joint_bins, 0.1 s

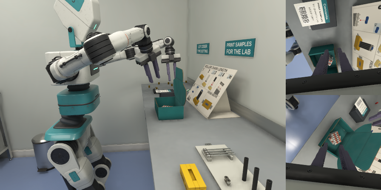R joints 110 43 -87 105 -73 75 -57, 478 -80 238, 23 40 -89, 81 43 40, 38. L joints 100 23 -84 48 102 -95 -64, 624 179 185, 5 -24 -97, 100 1 5, 30. Torso joints 369. Base. Camera 402 -1039 389, 1 97 -24, 100 -2 -4

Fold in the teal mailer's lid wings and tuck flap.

117 126 135 97 148 129 115 76 127 125 128 127 127 130 130 59 128 128 128 128
